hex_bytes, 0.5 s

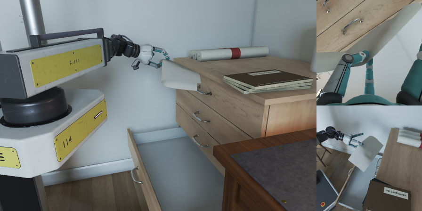R 29 193 1127, 84 34 43, 8 -85 52, 71, tips 0 -9 147, 98 57 126, -8 5 147. Camera 1100, -1 35 94, 100 2 0

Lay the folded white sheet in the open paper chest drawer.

9315748A6AF39E68A384A800800800800800800800800800
